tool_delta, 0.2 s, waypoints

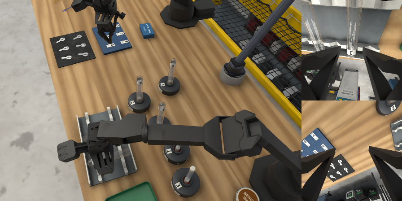R -123 578 710, 3 100 0, -10 0 -99, 66. L -132 717 293, -21 97 8, 31 14 -94, 42. Camera 782, 3 81 58, 100 -4 0

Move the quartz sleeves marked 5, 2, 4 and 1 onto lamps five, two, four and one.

R500500500 L503501511500501500500
